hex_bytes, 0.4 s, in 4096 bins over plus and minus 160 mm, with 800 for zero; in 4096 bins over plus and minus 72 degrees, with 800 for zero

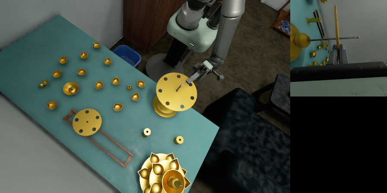R 299 606 347, -77 5 -64, -4 -100 -4, 4. Camera 808, 13 91 39, 99 -15 0

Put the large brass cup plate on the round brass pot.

8035628217C6803800FFF
